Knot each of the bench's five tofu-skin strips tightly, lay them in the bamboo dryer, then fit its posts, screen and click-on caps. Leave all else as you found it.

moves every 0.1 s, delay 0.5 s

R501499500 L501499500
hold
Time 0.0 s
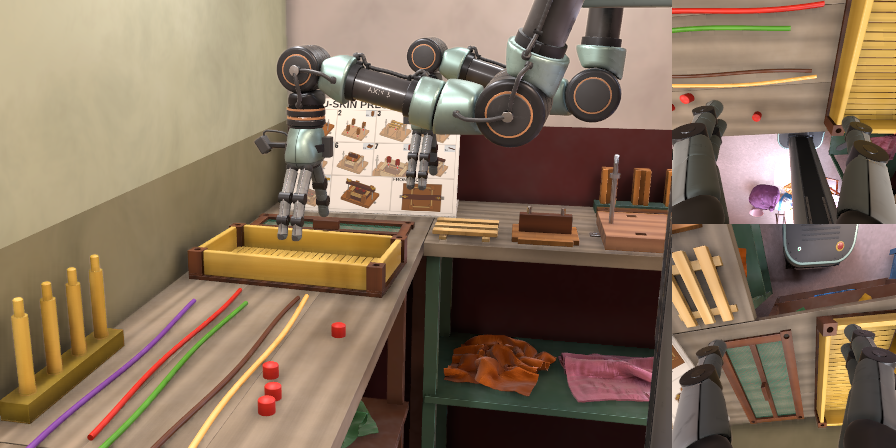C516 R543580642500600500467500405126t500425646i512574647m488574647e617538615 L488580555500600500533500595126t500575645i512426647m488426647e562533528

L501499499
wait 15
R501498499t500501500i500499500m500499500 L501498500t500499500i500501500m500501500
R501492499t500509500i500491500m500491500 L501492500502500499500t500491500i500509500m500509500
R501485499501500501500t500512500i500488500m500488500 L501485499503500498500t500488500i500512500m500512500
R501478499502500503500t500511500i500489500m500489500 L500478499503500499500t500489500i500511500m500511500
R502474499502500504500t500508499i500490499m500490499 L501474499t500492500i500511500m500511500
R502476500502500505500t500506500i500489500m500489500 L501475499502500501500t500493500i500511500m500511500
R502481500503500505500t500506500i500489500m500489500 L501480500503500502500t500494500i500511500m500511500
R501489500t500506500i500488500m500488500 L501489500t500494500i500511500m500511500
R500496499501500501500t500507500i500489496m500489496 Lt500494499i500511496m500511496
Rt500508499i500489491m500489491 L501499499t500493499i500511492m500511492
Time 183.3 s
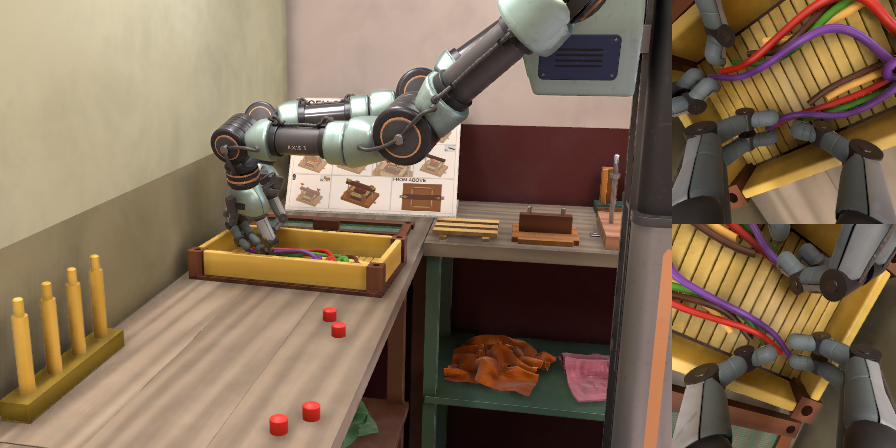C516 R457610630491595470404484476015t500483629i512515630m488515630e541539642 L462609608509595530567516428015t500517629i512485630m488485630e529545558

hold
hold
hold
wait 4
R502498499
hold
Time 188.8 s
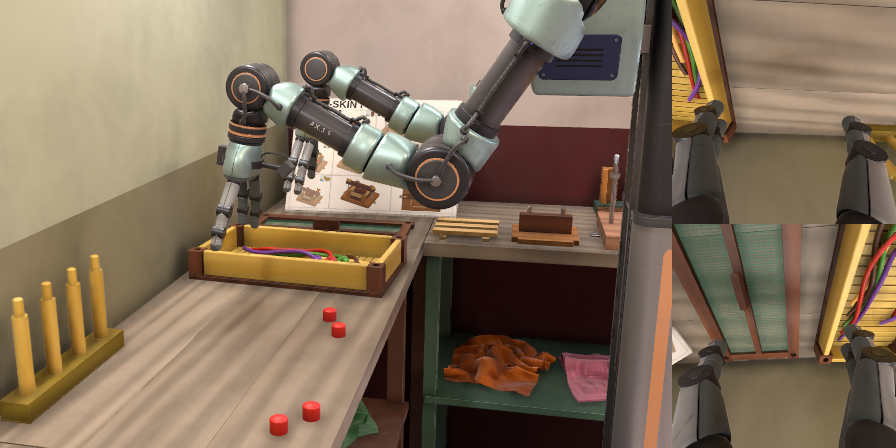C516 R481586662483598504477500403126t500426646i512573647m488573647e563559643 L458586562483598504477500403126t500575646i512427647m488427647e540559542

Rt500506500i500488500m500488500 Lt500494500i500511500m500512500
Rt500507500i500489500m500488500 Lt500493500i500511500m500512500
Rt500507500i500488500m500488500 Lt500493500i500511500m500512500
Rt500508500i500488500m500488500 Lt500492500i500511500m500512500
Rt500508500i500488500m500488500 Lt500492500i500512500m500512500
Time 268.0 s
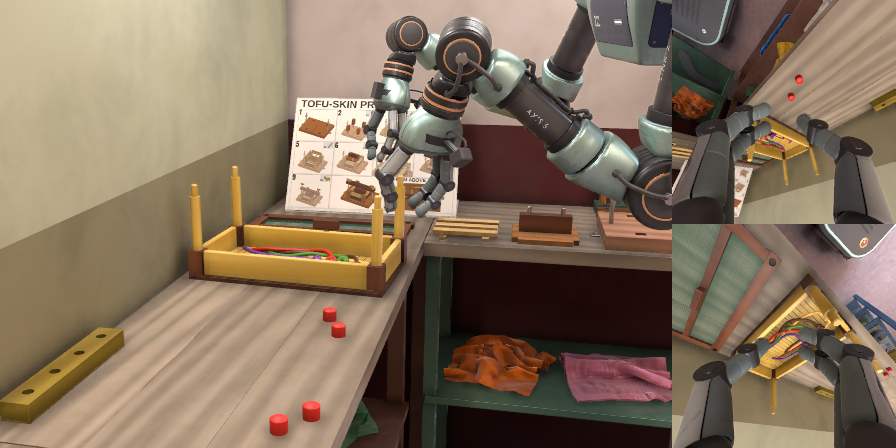C516 R519570640478596483548496412032t500475645i512524647m488524647e604547653 L524566525472592528412487454028t500523645i512478647m488478646e607557507

R478533533502519497500
R481535529502519498500
R484534524503518498500
R488528517502513499500
R491519511501507500500
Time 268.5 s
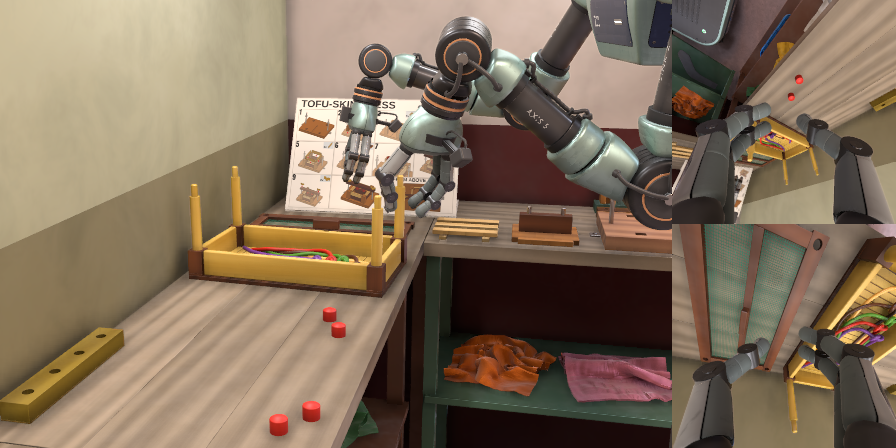C516 R505584661478597494513497401032t500475645i512524647m488524647e594544654 L524566525472592528412487454028t500523645i512478647m488478646e607557507

R496509506501503500500
R500502501
hold
hold
hold
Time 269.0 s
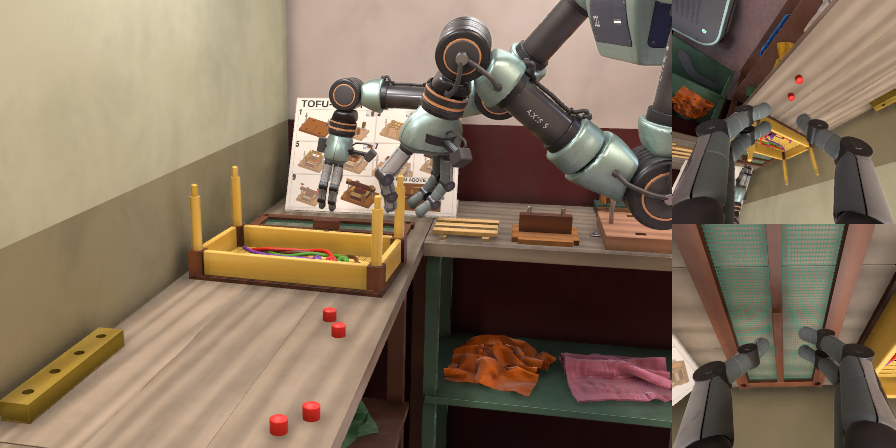C516 R494602676483599503481499402032t500475645i512524647m488524647e580538650 L524566525472592528412487454028t500523645i512478647m488478646e607557508

hold
R500506499
R500514500
R500517500
R501516500
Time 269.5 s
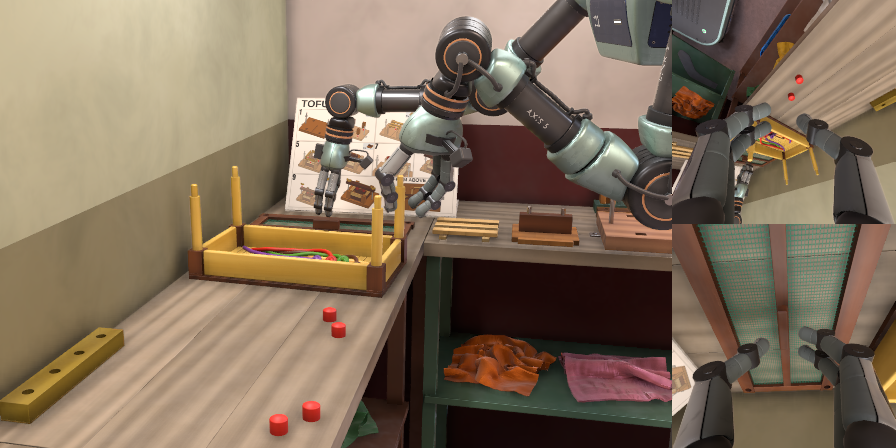C516 R493605678483599504478500402032t500475645i512524647m488524647e578537650 L524566525472592528412487454028t500523645i512478647m488478646e607557508

R501509499
R501502499
hold
Rt500504500i500495500m500495500
hold
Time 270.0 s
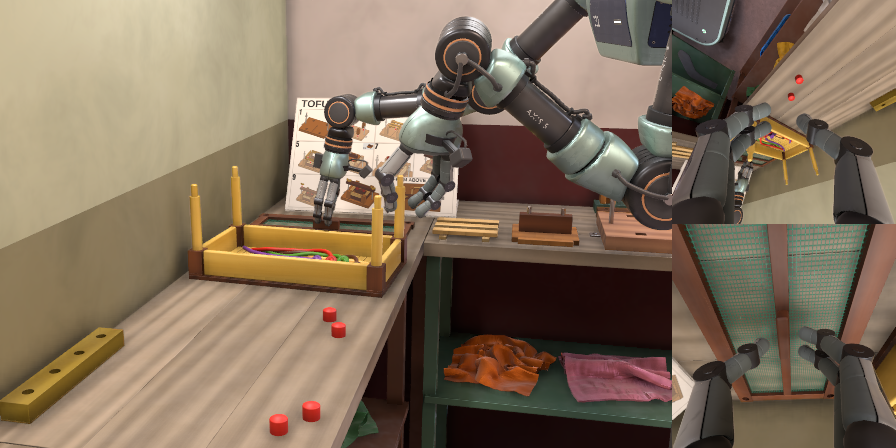C516 R493611678483599504478500402032t500475645i512524647m488524647e576536649 L524566525472592528412487454028t500523645i512478647m488478646e607557507

Rt500504500i500495500m500495500
Rt500504500i500495500m500494500
Rt500504500i500495500m500495500
Rt500504500i500495500m500494500
Rt500504500i500494500m500494500
Rt500504500i500494500m500494500
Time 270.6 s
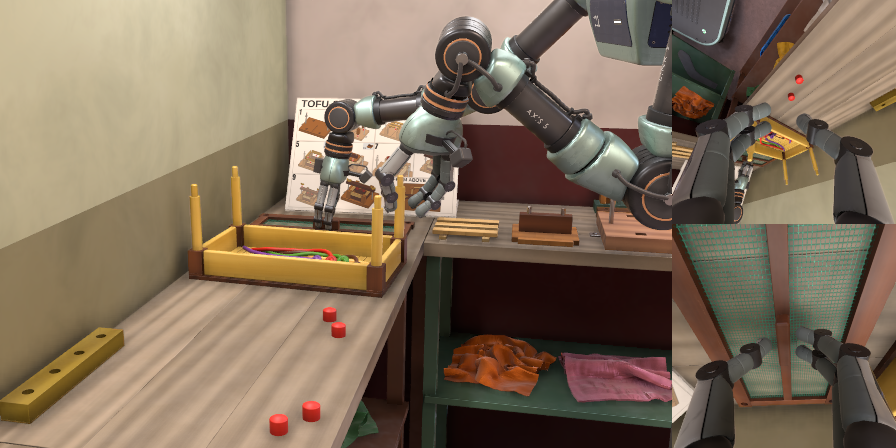C516 R493613678483598504478500402025t500478645i512520647m488520647e575535648 L524566525472592528412487454028t500523645i512478647m488478646e607557507

Rt500504501i500494500m500499500
Rt500504498i500496498m500496498
Rt500514494i500489495m500488495
Rt500522488i500483491m500481491
Rt500525486i500480490m500479490
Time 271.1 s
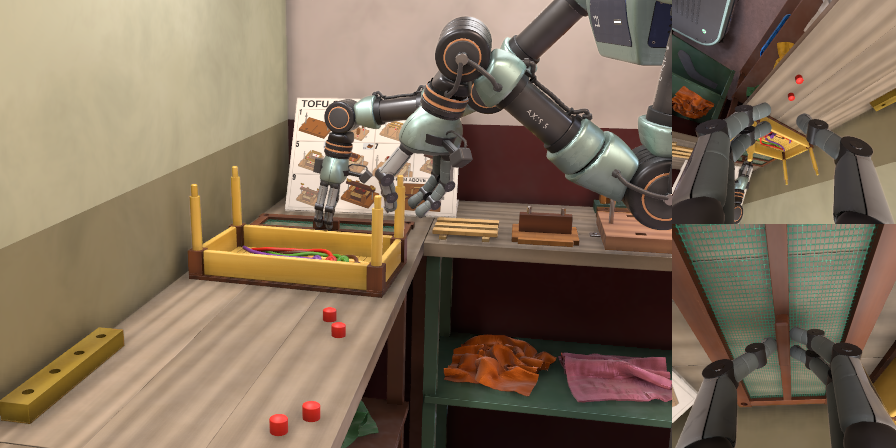C516 R493613678483598504478500402013t500484645i512513647m488513647e575535648 L524566525472592528412488454028t500523645i512478647m488478646e607557507

hold
hold
Rt500524487
hold
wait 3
R501497499
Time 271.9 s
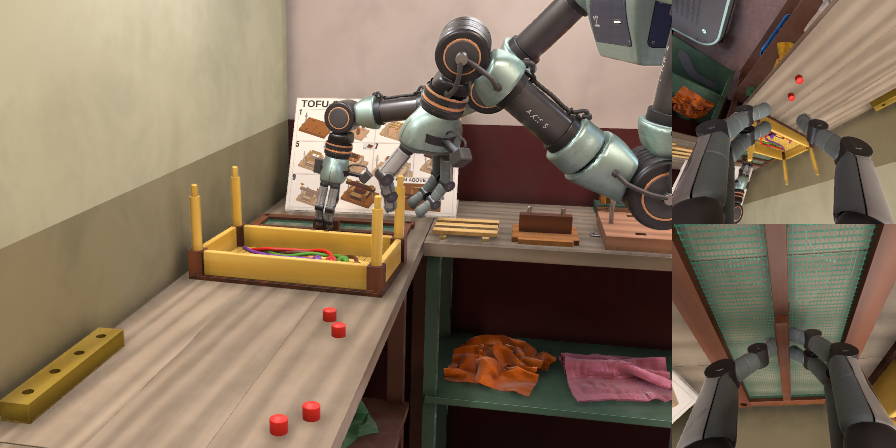C516 R493613678483599504478500402008t500486645i512511646m488511646e575535648 L524566525472592528412487454028t500523645i512478647m488478646e607557507

R501489500
R501478500
R501466501
R502458501
R503453501
R502448501
R502449502
R501448502
R501449501
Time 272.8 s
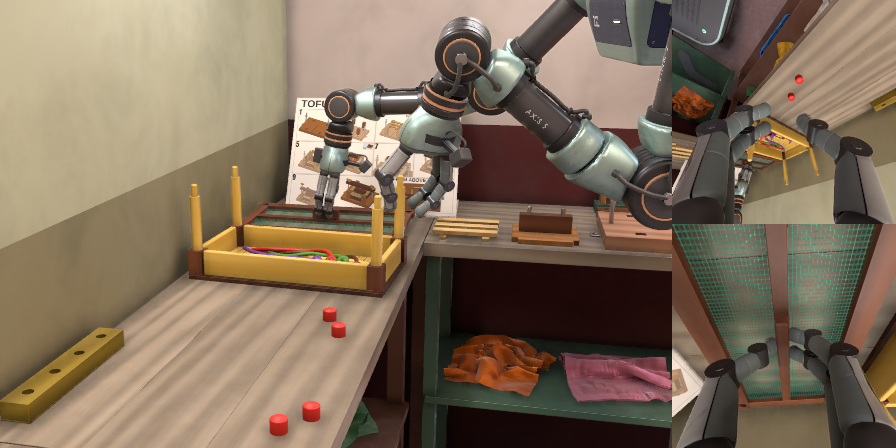C516 R493605678483598504478500402008t500486645i512511646m488511646e578536650 L524567525472592528412488454028t500523645i512478647m488478646e607557507

R501448499
R499455489500501500500
R497464476
R494478461500501500500
R493492453500501500500
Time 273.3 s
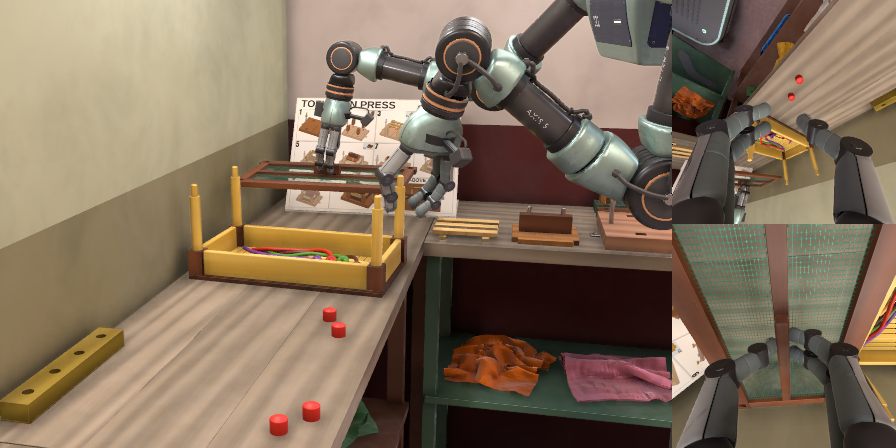C516 R494580679483598504478500402008t500486645i512511646m488511646e579534656 L524566525472592528412488454028t500523645i512478647m488478646e607557507

R492498449500501500500
R492498449500502500500
R492498450
R492499449
R493499450500501500500
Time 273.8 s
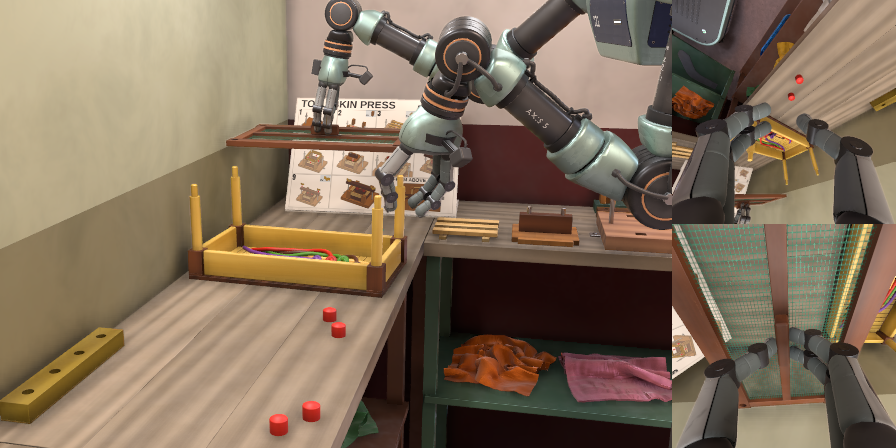C516 R492559671483598504477500403008t500486645i512511646m488511646e575532654 L524566525472592528412487454028t500523645i512478647m488478646e607557507

R493499450
R492499450500501500500
R492500451500501500500
R493503457
R495507464500501500500
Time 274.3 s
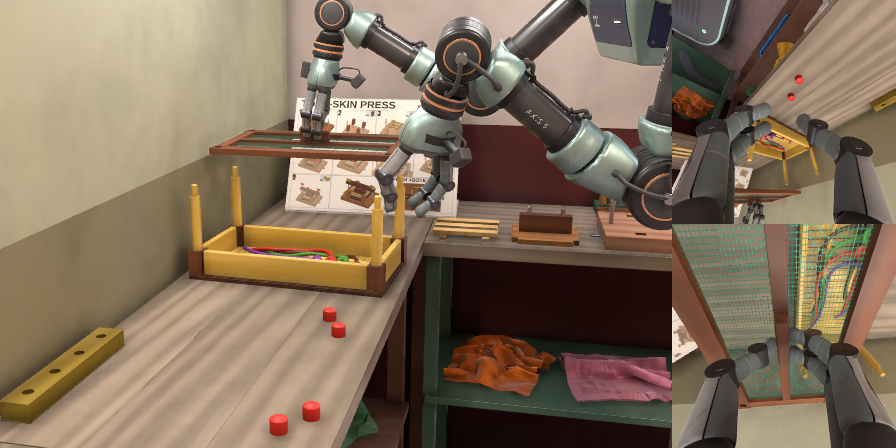C516 R488559644483598505475500403008t500486645i512511646m488511646e569536633 L524566525472592528412487454028t500523645i512478647m488478646e607557508

R498510478
R500511489
R501507497
R501502500
hold
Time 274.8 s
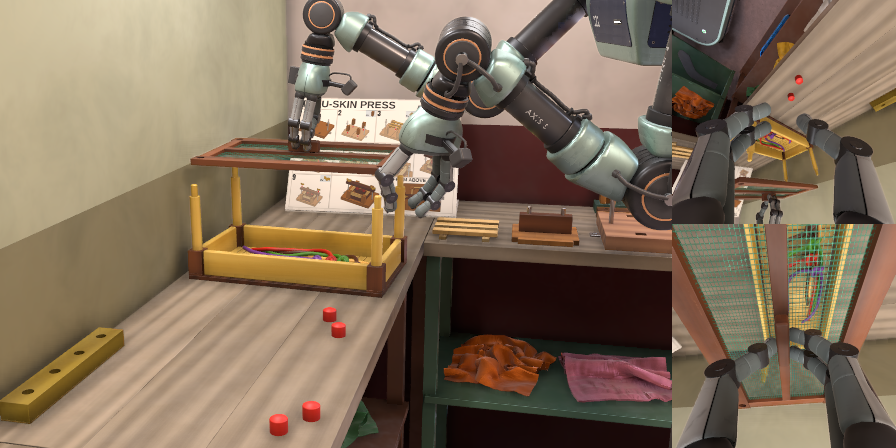C516 R483560619483598505473500404008t500486644i512511646m488511646e566535612 L524567525472592528412488454028t500523645i512478647m488478646e607557508

hold
hold
R501501500499500501500
R501504501498500501500
R501504502497500501500
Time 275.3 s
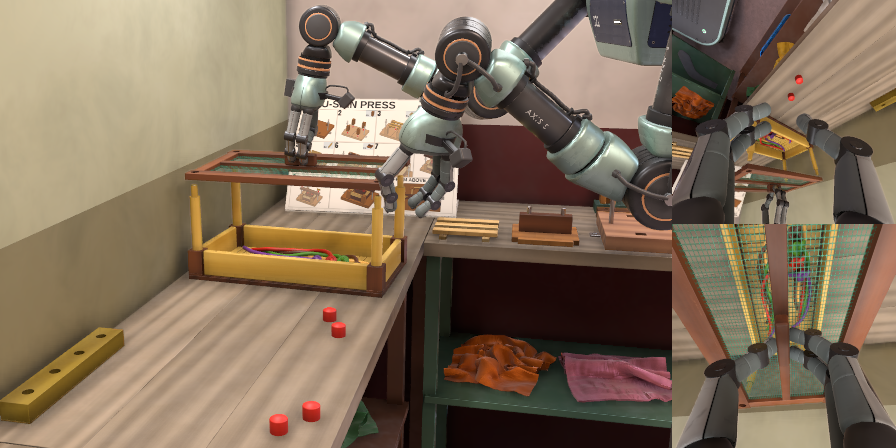C516 R483565612484598505472501404008t500486644i512511646m488511646e567535607 L524567525472592528412488454028t500523645i512478647m488478646e607557508

R501504501497499501500
R501504501
R501504500
R501504500
R501505499
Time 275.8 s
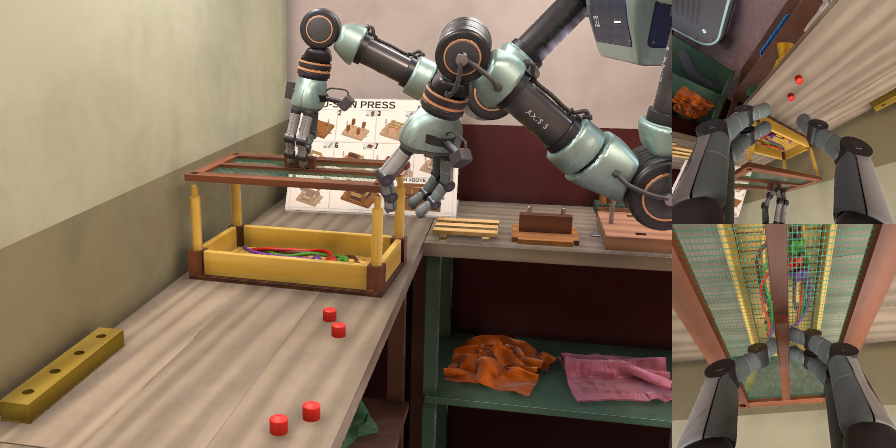C516 R482566612483598503472498404008t500486644i512511646m488511646e567536608 L524567525472592528412488454028t500523645i512478647m488478646e607557507

R501507500
R502509500
R502510500
R501510500
R501505500
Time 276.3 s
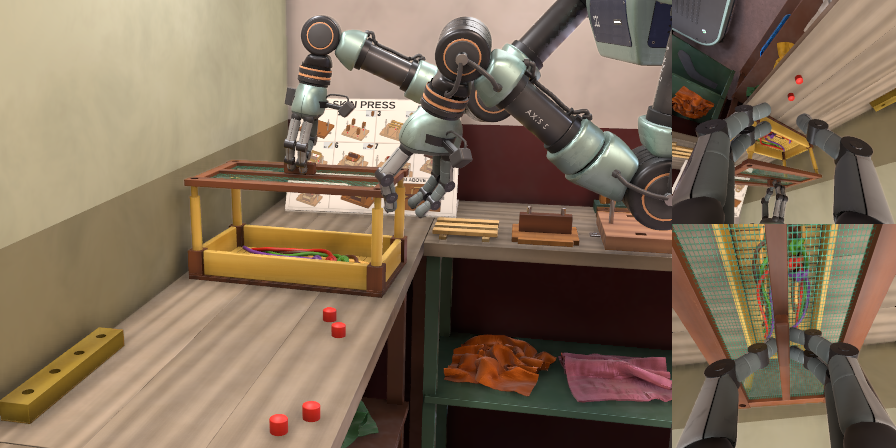C516 R482569613482598501473496404008t500486644i512511646m488511646e568537609 L524567525472592528412488454028t500523645i512478647m488478646e607557507

R502501500
hold
hold
R501501500t500518492i500484493m500484493 L496505492500495498500t500502500i500498500m500498500
Rt500506498i500494498m500494498 L491511483499491496500
